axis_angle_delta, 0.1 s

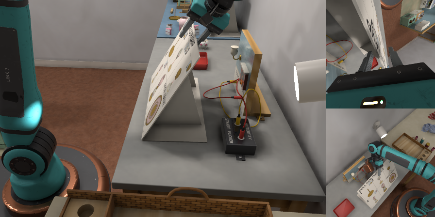R 578 166 246, -47 37 -80, -87 -3 50, 45. Camera 551 -657 515, -6 84 -54, 100 7 0

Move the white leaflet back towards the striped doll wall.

position: 0.6 0.0 1.3; rotation: 0.99 0.15 0.02 0.1
